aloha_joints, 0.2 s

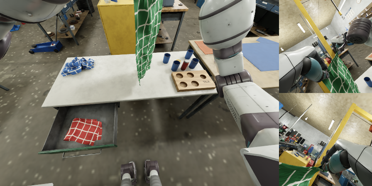R joints 78 33 -22 112 20 -68 30, 854 -218 1386, 76 7 -64, 64 6 76, 0, tips 21 55 153, 33 65 154, 5 63 156. L joints 112 30 -59 131 38 -99 69, 617 -49 1386, 56 -14 -82, -79 20 -57, 0, tips 22 -51 154, 29 -67 156, 6 -62 154. Torso joints 491. Base. Camera 179 -6 1443, 55 -5 -84, -9 -100 0
[1.957, 0.517, -1.035, 2.290, 0.661, -1.721, 1.205, 0.00, 0.022, -0.051, 0.154, 0.029, -0.067, 0.156, 0.006, -0.062, 0.154, 1.363, 0.582, -0.381, 1.948, 0.351, -1.186, 0.516, 0.00, 0.021, 0.055, 0.153, 0.033, 0.065, 0.154, 0.005, 0.063, 0.156, 0.491, 0.000, 0.000, 0.000]

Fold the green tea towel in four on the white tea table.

[1.925, 0.522, -1.054, 2.323, 0.645, -1.723, 1.226, 0.00, 0.025, -0.082, 0.139, 0.029, -0.041, 0.145, 0.007, -0.053, 0.150, 1.318, 0.600, -0.375, 1.952, 0.356, -1.161, 0.512, 0.00, 0.025, 0.085, 0.140, 0.029, 0.048, 0.146, 0.007, 0.051, 0.149, 0.491, 0.000, 0.000, 0.000]
